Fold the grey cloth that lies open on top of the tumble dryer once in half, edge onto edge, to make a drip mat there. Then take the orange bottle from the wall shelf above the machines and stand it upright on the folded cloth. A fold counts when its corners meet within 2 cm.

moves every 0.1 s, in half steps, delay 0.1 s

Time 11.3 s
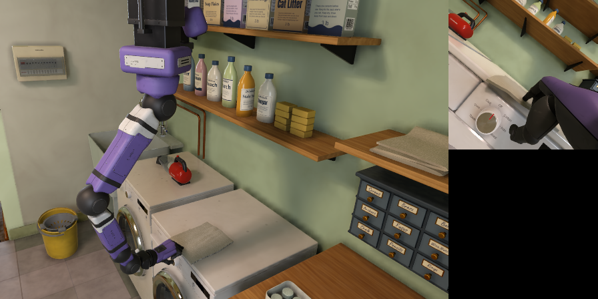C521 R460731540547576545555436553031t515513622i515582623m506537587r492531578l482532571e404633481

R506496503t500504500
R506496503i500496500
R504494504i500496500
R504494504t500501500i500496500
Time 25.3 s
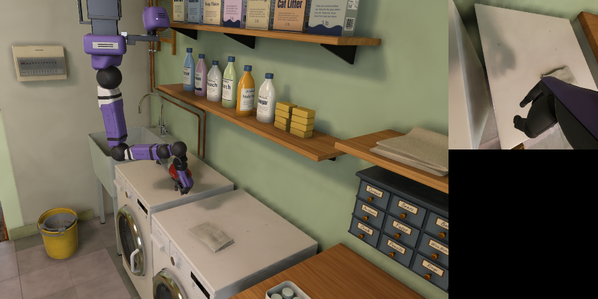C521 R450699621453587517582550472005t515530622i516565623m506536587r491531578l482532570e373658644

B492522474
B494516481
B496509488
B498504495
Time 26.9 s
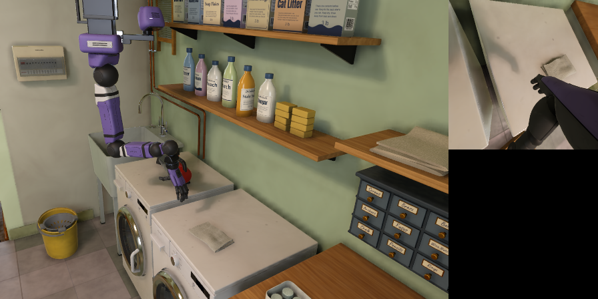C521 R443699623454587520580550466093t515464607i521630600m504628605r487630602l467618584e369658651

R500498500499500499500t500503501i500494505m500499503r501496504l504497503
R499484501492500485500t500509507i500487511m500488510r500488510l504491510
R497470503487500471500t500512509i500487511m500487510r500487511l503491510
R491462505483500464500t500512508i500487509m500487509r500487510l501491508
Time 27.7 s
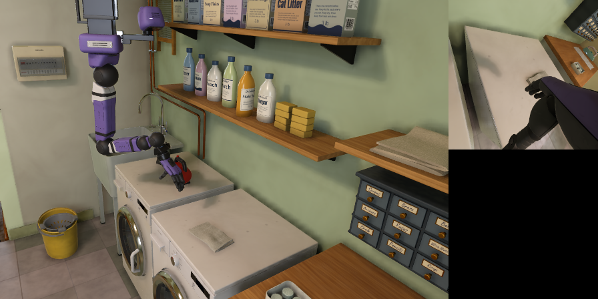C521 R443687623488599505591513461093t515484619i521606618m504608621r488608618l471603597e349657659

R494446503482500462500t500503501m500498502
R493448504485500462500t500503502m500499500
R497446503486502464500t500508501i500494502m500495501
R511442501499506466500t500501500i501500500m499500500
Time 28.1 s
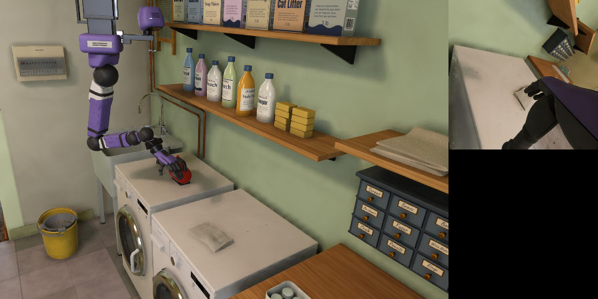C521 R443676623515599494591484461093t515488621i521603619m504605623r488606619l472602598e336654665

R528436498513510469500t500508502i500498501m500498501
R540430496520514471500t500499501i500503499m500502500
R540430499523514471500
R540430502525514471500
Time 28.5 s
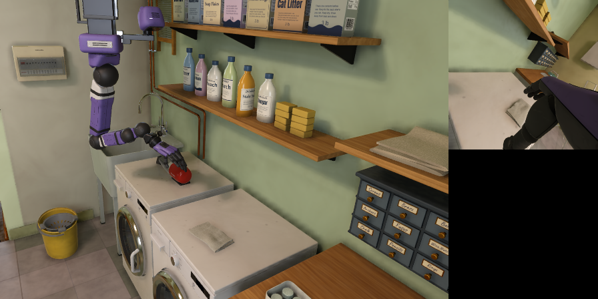C521 R450662623535594502582471451093t515491622i521603619m504605623r488606619l472602598e343655667

R540428499525514471500
R543426499525512471500
R541426500527510473500
R544424498528508472500
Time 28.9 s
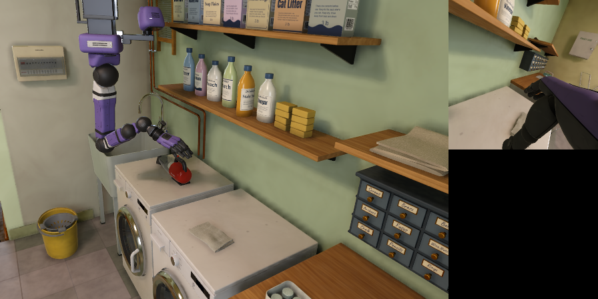C521 R459646623553584514571466438093t515490622i521604619m504605623r488606619l472602598e354657660

R544426498530506473500
R544426501530506473500
R545422499530506473500
R545422502531506475500
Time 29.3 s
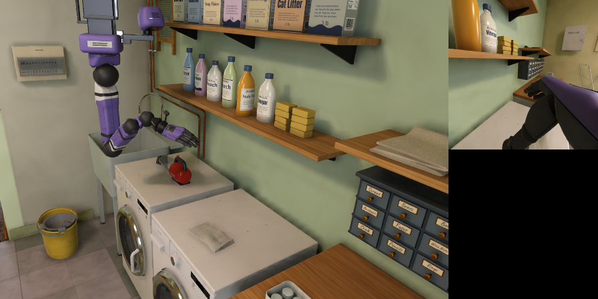C521 R469631624568568527561467428093t515490622i521604619m504605623r488606619l472602598e365658650

R548420499531504475500
R548420499531502475500
R548418499532500476500
R550416501532498476500
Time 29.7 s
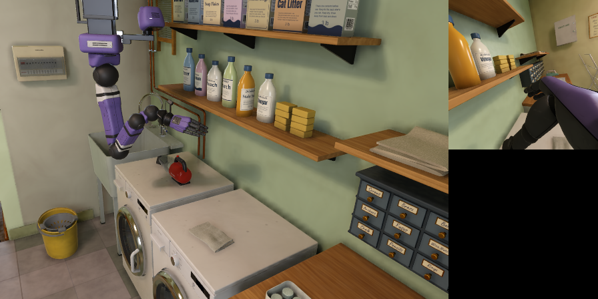C521 R478616624578551537555473421093t515490622i521604619m504605623r488606619l472602598e374656643

R551416502532498476500
R551418508534498477500
R552414509535496479500
R553412517535494482500
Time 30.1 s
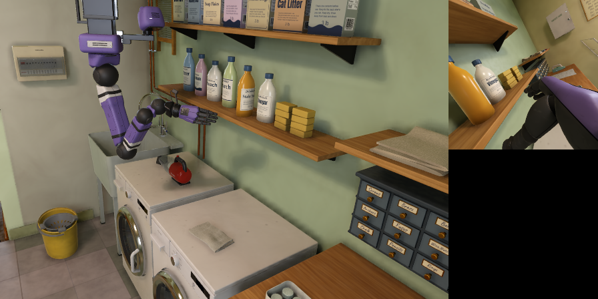C521 R490595626584525549553485417093t515490622i521604619m504605623r488606619l472602598e390651633

R553412519535494482500
R550418525533494483500
R543430523529494484500
R528456515517496489500
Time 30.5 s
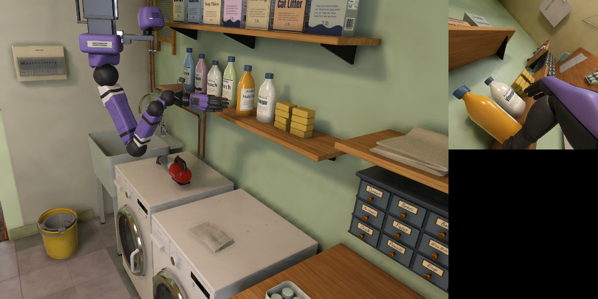C521 R500578631583503556556498417093t515490622i521604619m504605623r488606619l472602598e402645630

R510482508507498496500
hold
hold
hold
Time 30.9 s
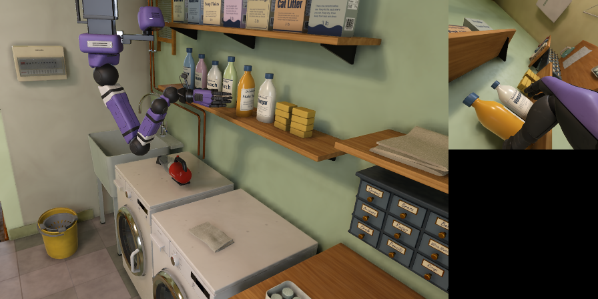C521 R502576632582500557557500418093t515490622i521604619m504605623r488606619l472602598e404644630

hold
R529500517t500501500i500499500m500499500r500499501l500499501
R556498535
R577500549
R577502549
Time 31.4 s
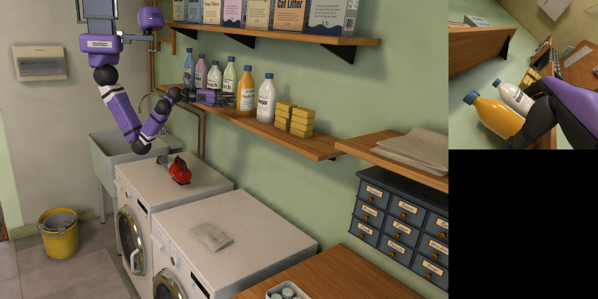C521 R509575636582500557557500418093t515491622i521603619m504605623r488605620l472601599e407644637

R573502547
R563500543
R551500532
R543500529
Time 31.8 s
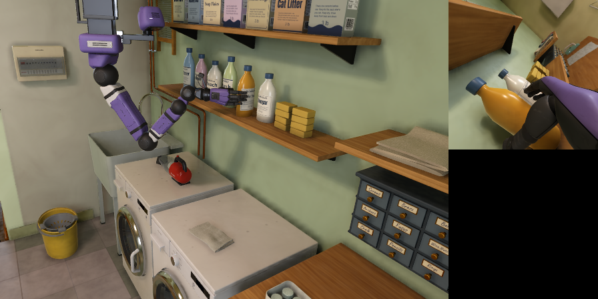C521 R523576646582501557557500418093t515491622i521603619m504605623r488605620l472601599e413642645

R533498521
R526500520
R515500511
hold
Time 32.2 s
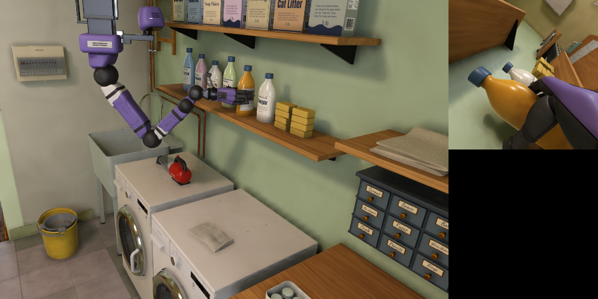C521 R529576650582500557557500418093t515491622i521603619m504605623r488605620l472601599e416640649

hold
hold
Rt500503500i500499501m500496500r500496500l500497502
hold
Rt500504500i500498501m500496500l500497502
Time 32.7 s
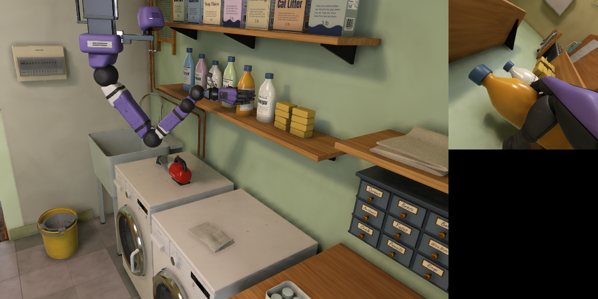C521 R530576650583500556556500417093t515493622i521602619m504603623r488603620l472599600e416640649

Rt500504500i500502500m500496500r500497499l500496502
Rt500504500m500496500r500497499
Rt500504500m500495500r500496500l500499500
Rt500504500m500495500r500495500l500501500
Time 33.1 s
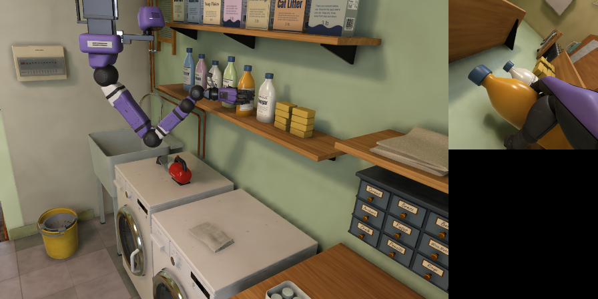C521 R530576650583500556556500417088t515497622i521604619m504598623r488598619l472596601e416640649

Rt500504500m500495500r500494500
Rt500504500m500495500l500507496
Rt500504500m500495500r500495500
Rm499500500r499500500
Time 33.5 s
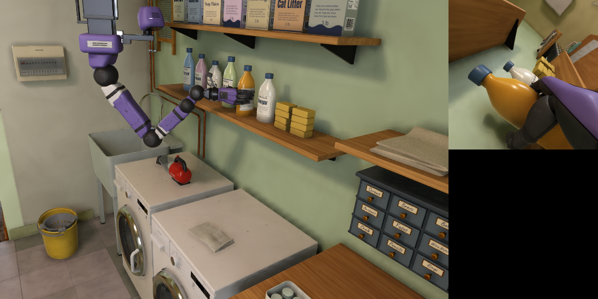C521 R530576650583500556556500417081t515502622i521604619m504592623r488593619l472600599e416640649

Rt500503500m500501500r500501500l500501499
Rm500501500r500501500
Rt500502500
Rt499502500l500502499
hold
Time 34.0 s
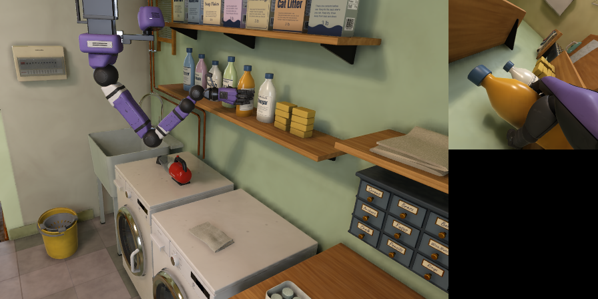C521 R530576650583500556556500417077t515506622i521604619m504592623r488593619l471604597e416640649

hold
Rt500507500i500495502m500497500l500499501
Rt500499500i500497501r500496500l500496503
Rt500500499i500496502m500495500r500494500l500495503
Rt500498500i500496502m500501500
Ri500496501m500501500r500500501l500497502
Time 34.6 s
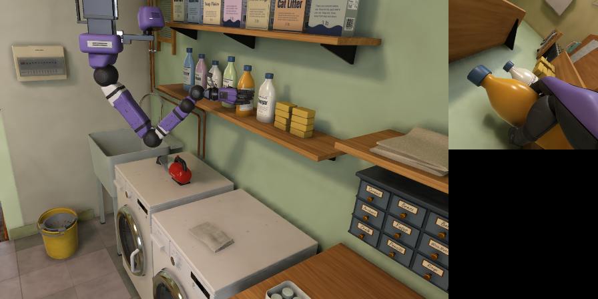C521 R530576650583500556556500417072t515507622i521600620m504590623r488590619l472600599e416640649

Ri500495501r500501500l500499501
Rt500501500
Ri500502500r500501500l500497502
Rt500499500i500509498
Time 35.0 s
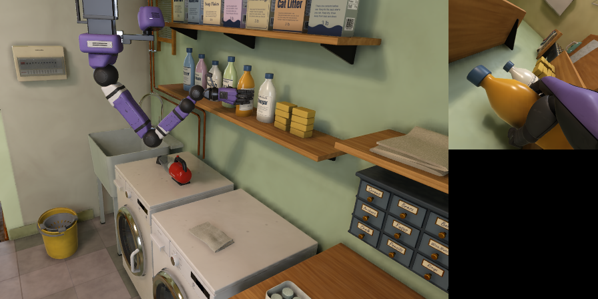C521 R530576650583500557557500417070t515508622i521595621m504591623r488591619l472598600e416640649

Rt501514499i500481502m500495500r500497500l501490504
Rt502531494i500469502m500490499r500496500l501488504
Rt504543488i499462500m500486499r500494500
Rt504542487i499471499r500493500l500502499
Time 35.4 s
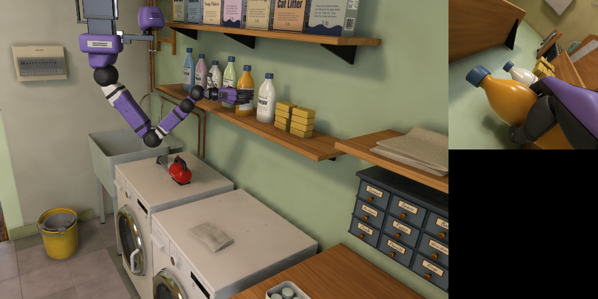C521 R530576650583500556556500417061t515511622i521588623m504587623r488589619l472588604e416640649

Rt504544485i499472497m500489498r500494500
Ri500474498m500490499r500494500l500504499
Rl500504499
hold
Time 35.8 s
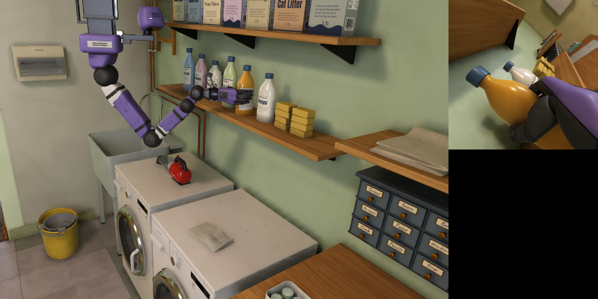C521 R529576650583500557557500417058t515512623i521585623m504585623r487586620l472593603e416640649

Rl500499500
R500496500
R496480496
R485464489l500503499
R456462470l499510495
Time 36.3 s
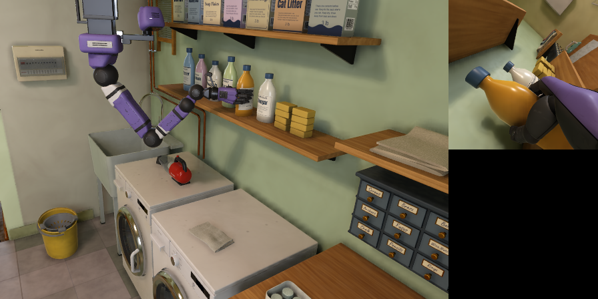C521 R528573649582501557557500417058t512512623i521585623m504585623r487587620l472592603e417639648

R429474451t508544484l500505498
R411488438l500499500
R407490436t509544484l500498501
R405496435
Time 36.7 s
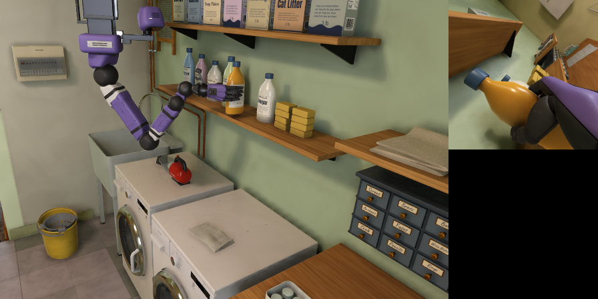C521 R512570638583500556556500417058t512512622i521585623m504585623r487587620l472595601e412641636

R407506431500502500500l499505497
R420530427500506500500t509544484l500501500
R435552426500508500500i499476498l500503498
R461574430500510500500l500503498
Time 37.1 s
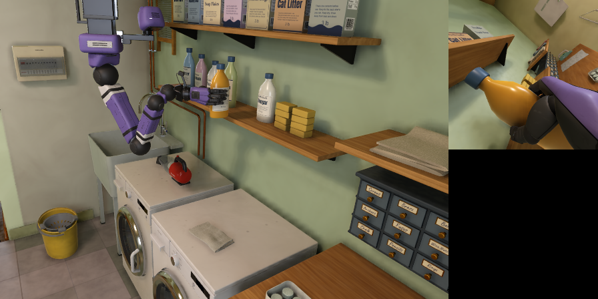C521 R497574626584500554554500416058t513512623i521585623m504585623r487586620l472598600e406642626

R483584434500512500500l500499500
R499596439500514500500
R503598441500514500500t508544484l499500500
R504600442500514500500l500504498
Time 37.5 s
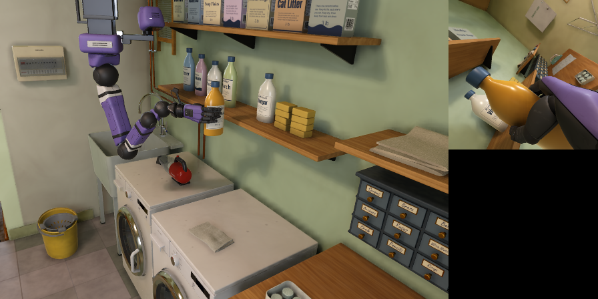C521 R494595611589500546546500411058t514512623i520585623m503585623r487586620l472598600e385653636

R506598441500514500500
R504600442500514500500
R505598444500514500500l500499501
R505598444500514500500
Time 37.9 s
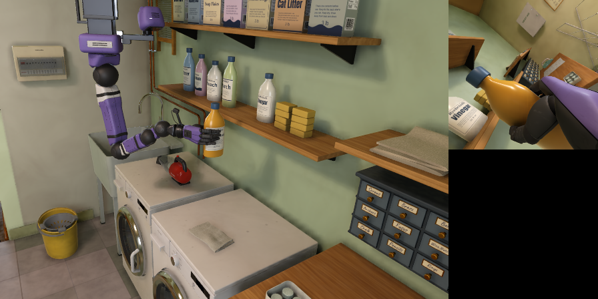C521 R495613600592500538538500408058t514512623i520585623m503585623r487586620l472602598e377656642

R507596442500514500500
R506598441500514500500l500498501
R506598441500514500500
R504598442500512500500
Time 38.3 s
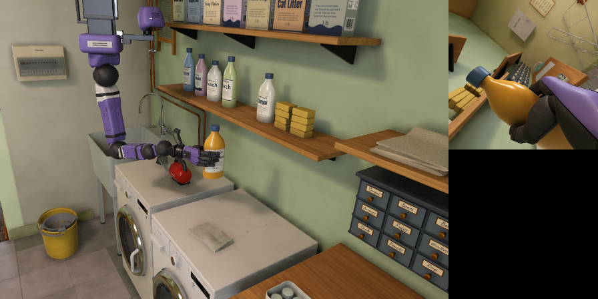C521 R496637587596500528528500404058t514512623i519585623m503585623r487586620l472599600e373657644

R505596444500512500500i501476498l500501499
R507596445500514500500
R507600451500514500500l500502499
R505604458500514500500l500502499
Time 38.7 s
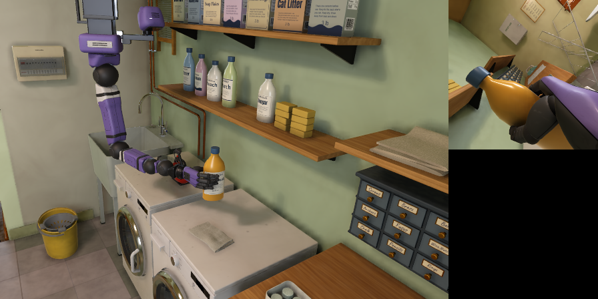C521 R497658575598500520520500402058t514512623i520585623m504585623r487586620l472601599e376656642

R504606466500514500500
R504600478500512500500
R503592489500510500500
R502578496500508500500
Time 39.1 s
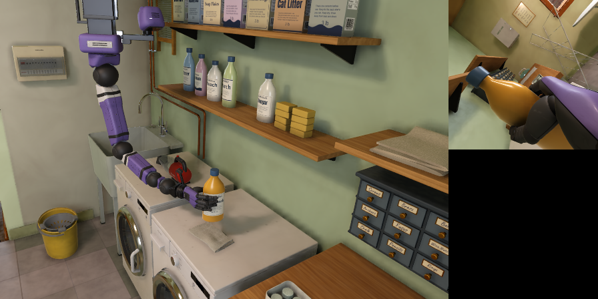C521 R497677570599500512512500401058t514512623i520585623m504585623r487586620l472602598e380655639

R503562497500508500500
R503534497
hold
hold
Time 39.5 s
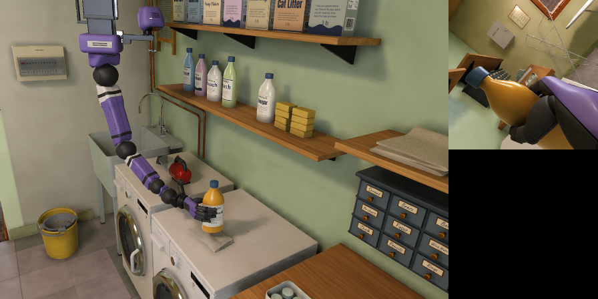C521 R497688570600500508508500400058t514512623i520585623m504585623r487586620l472602598e386653636

hold
hold
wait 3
R501518501
R501540504
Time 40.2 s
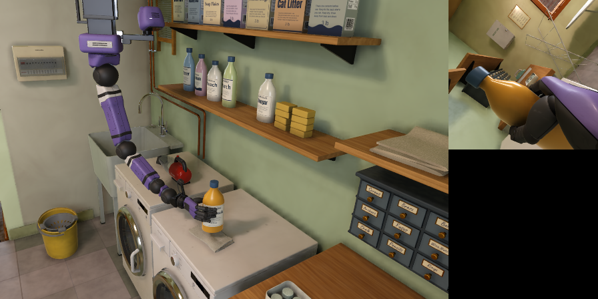C521 R497688570600500508508500400058t514512623i520585623m504585623r487586620l472602598e385653636

R503546506
R503534503
R503526500
R501520499
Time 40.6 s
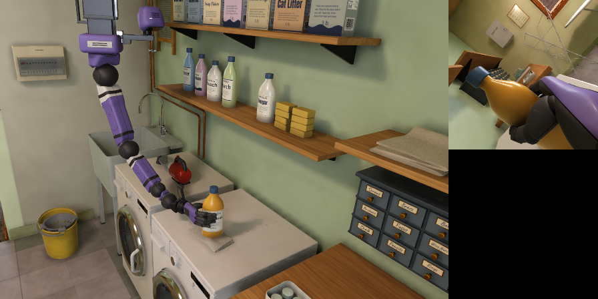C521 R497696571600500508508500400058t514512623i520585623m504585623r487586620l472602598e390651633

R501508499
hold
hold
hold
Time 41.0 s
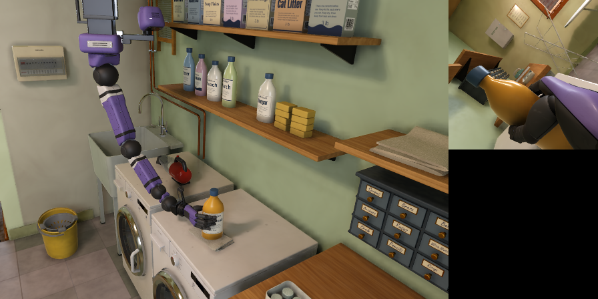C521 R497699571600500508508499400058t516512623i521585623m504585623r487585620l472602598e393649631

R501506501t504534491i500482499m500493499r500496500
Rt501512499i500494501m500498500r500499500
Rt500499500i500501500m500501500r500501500l500501499
Rt499498500i499502500m500502500r500502500l500502498
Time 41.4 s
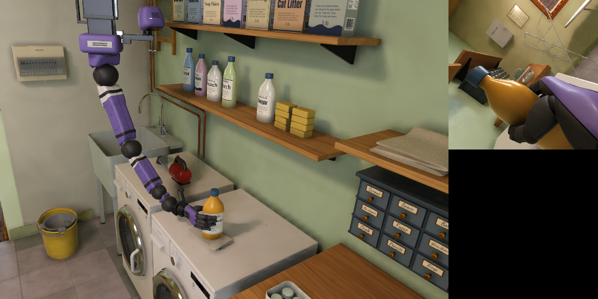C521 R498699570600500508508499400059t516511623i521586623m504585623r487585620l472602598e394649630

R499502501t499498500i500502500m500504500r500504500l500504498
Rt499498500i500504500m500505500r500505500l500505497
Rt499489499i500510498m500511500r500509500l499510492
Rt499482499i500517495m500518499r500515500l497515486
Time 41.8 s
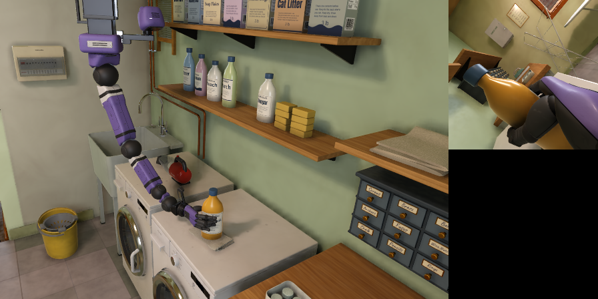C521 R497699571600500508508500400069t516507623i521591622m504590623r487590620l472607595e393649631

Ri500514496m500514500r500515499l498512488
Ri500507498m500508499r500509499l499505495
Rm500502500
Ri500499501r500501500l501498503
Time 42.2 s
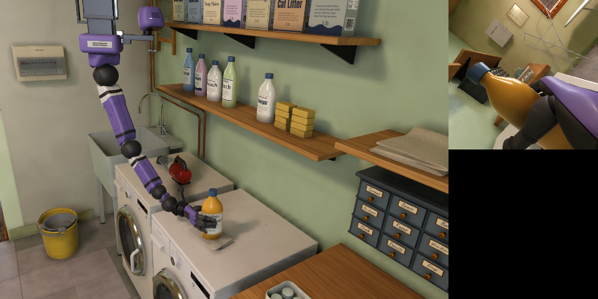C521 R497699571600500508508500400093t515490622i521606618m504606623r487605619l470619583e393649631

Rl501497504
Rl502495505
Rl501495505
Rl501494505
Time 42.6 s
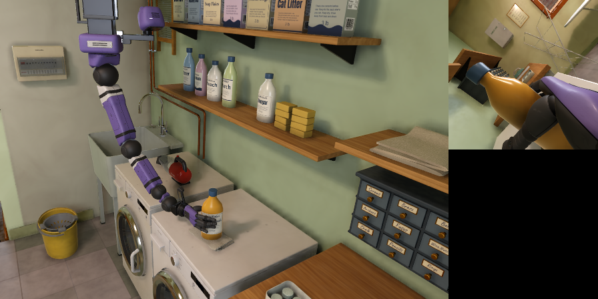C521 R497699571600500508508500400093t515489622i521605619m504606623r487606619l471615588e393649631

Rl500494505
Rl500494505
Rl500495504
Rl500495504
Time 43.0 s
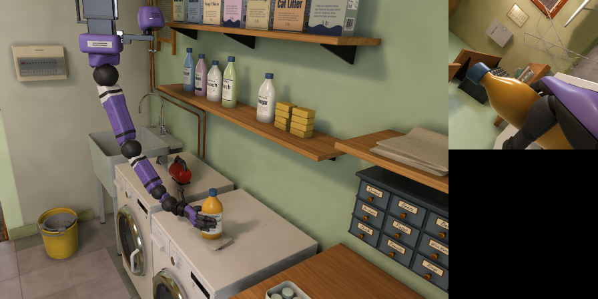C521 R497699571600500508508500400093t515489622i521605619m504606623r487606619l471608594e393649631

R497500500l500496503
R486500499l500497502
R473498497
R459496497
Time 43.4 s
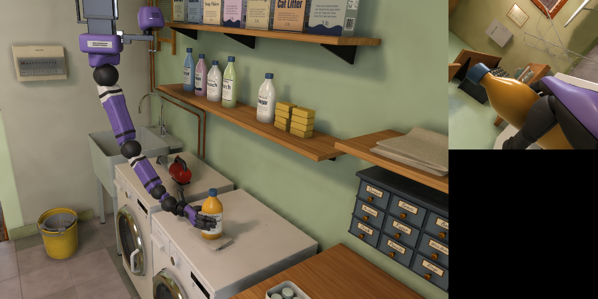C521 R496699571600500508508500400093t515489622i521605619m504606623r487606619l472603598e390651632

R446494498
R428488495
R414482495
R414476495
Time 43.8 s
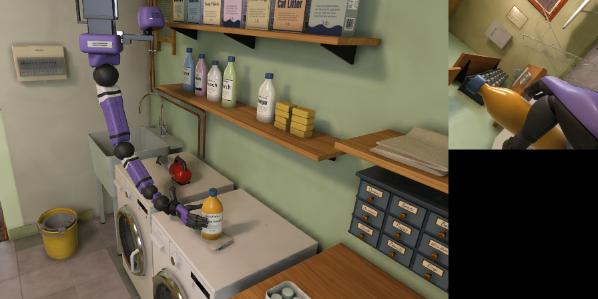C521 R484697570600500508508500400093t515489622i521605619m504606623r487606619l472603598e377655639

R424474496500500500500
R455480498
hold
R501498499
